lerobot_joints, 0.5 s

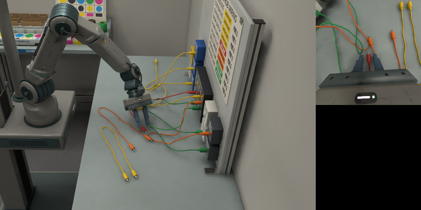R joints 32 24 37 125 -75 47 123, 514 -116 33, 27 -52 -81, -88 -47 1, 28. Torso joints 445. Base. Camera 494 -1257 968, 5 81 -59, 100 -3 4
{"j1.pos": 31.9, "j2.pos": 23.6, "j3.pos": 37.0, "j4.pos": 125.5, "j5.pos": -75.5, "j6.pos": 47.2, "j7.pos": 123.4, "grip.pos": 26, "t1.pos": 444.8, "forward.pos": 0.0, "left.pos": 0.0, "turn_left.pos": 0.0}

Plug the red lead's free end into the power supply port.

{"j1.pos": 30.2, "j2.pos": 25.6, "j3.pos": 35.5, "j4.pos": 126.4, "j5.pos": -79.7, "j6.pos": 47.0, "j7.pos": 127.9, "grip.pos": 0, "t1.pos": 444.8, "forward.pos": 0.0, "left.pos": 0.0, "turn_left.pos": 0.0}
